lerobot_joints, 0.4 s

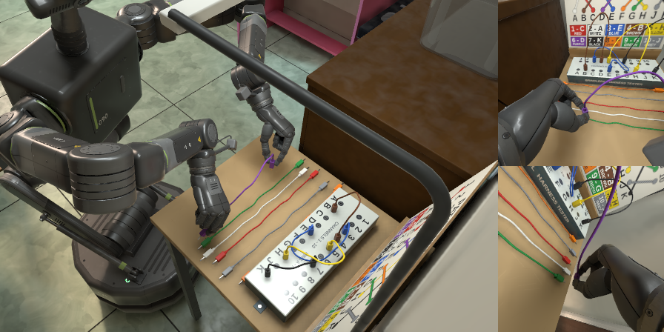R joints 123 15 -122 116 79 -100 114, 437 -152 70, -18 -43 -88, 89 -45 4, 1, tips 16 36 124, 16 58 125, 6 44 64, -10 41 57, -21 41 52. L joints 98 51 -94 122 50 -53 100, 515 82 97, 4 -52 -85, -100 -8 0, 1, tips 16 -36 124, 16 -58 126, 6 -45 63, -10 -43 56, -22 -42 51. Torso joints 176. Base. Camera 714 -543 900, -24 57 -79, 92 39 0
{"right_j1.pos": 123.1, "right_j2.pos": 15.2, "right_j3.pos": -122.2, "right_j4.pos": 116.4, "right_j5.pos": 78.6, "right_j6.pos": -99.8, "right_j7.pos": 114.1, "right_grip.pos": 1, "right_thumb_x.pos": 16.4, "right_thumb_y.pos": 35.9, "right_thumb_z.pos": 124.0, "right_index_x.pos": 15.7, "right_index_y.pos": 58.4, "right_index_z.pos": 125.5, "right_middle_x.pos": 6.5, "right_middle_y.pos": 44.4, "right_middle_z.pos": 64.3, "right_ring_x.pos": -9.6, "right_ring_y.pos": 41.3, "right_ring_z.pos": 57.4, "right_little_x.pos": -21.4, "right_little_y.pos": 40.8, "right_little_z.pos": 52.1, "left_j1.pos": 98.0, "left_j2.pos": 51.0, "left_j3.pos": -93.6, "left_j4.pos": 121.5, "left_j5.pos": 49.9, "left_j6.pos": -53.2, "left_j7.pos": 99.7, "left_grip.pos": 1, "left_thumb_x.pos": 15.7, "left_thumb_y.pos": -35.8, "left_thumb_z.pos": 124.3, "left_index_x.pos": 15.7, "left_index_y.pos": -58.1, "left_index_z.pos": 126.0, "left_middle_x.pos": 6.2, "left_middle_y.pos": -45.4, "left_middle_z.pos": 62.8, "left_ring_x.pos": -10.3, "left_ring_y.pos": -42.9, "left_ring_z.pos": 56.1, "left_little_x.pos": -22.0, "left_little_y.pos": -41.8, "left_little_z.pos": 50.5, "t1.pos": 176.4, "forward.pos": 0.0, "left.pos": 0.0, "turn_left.pos": 0.0}

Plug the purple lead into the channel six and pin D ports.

{"right_j1.pos": 126.1, "right_j2.pos": 22.6, "right_j3.pos": -119.6, "right_j4.pos": 116.5, "right_j5.pos": 74.5, "right_j6.pos": -95.0, "right_j7.pos": 121.7, "right_grip.pos": 0, "right_thumb_x.pos": 17.2, "right_thumb_y.pos": 44.1, "right_thumb_z.pos": 121.6, "right_index_x.pos": 17.2, "right_index_y.pos": 48.7, "right_index_z.pos": 122.0, "right_middle_x.pos": 6.5, "right_middle_y.pos": 45.4, "right_middle_z.pos": 63.2, "right_ring_x.pos": -10.1, "right_ring_y.pos": 41.8, "right_ring_z.pos": 56.5, "right_little_x.pos": -21.2, "right_little_y.pos": 41.1, "right_little_z.pos": 51.3, "left_j1.pos": 100.2, "left_j2.pos": 44.4, "left_j3.pos": -92.0, "left_j4.pos": 117.8, "left_j5.pos": 49.7, "left_j6.pos": -59.8, "left_j7.pos": 105.9, "left_grip.pos": 0, "left_thumb_x.pos": 17.1, "left_thumb_y.pos": -45.9, "left_thumb_z.pos": 121.2, "left_index_x.pos": 17.2, "left_index_y.pos": -48.5, "left_index_z.pos": 122.8, "left_middle_x.pos": 6.2, "left_middle_y.pos": -45.4, "left_middle_z.pos": 62.6, "left_ring_x.pos": -10.6, "left_ring_y.pos": -42.4, "left_ring_z.pos": 56.0, "left_little_x.pos": -21.6, "left_little_y.pos": -41.8, "left_little_z.pos": 50.4, "t1.pos": 175.8, "forward.pos": 0.0, "left.pos": 0.0, "turn_left.pos": 0.0}
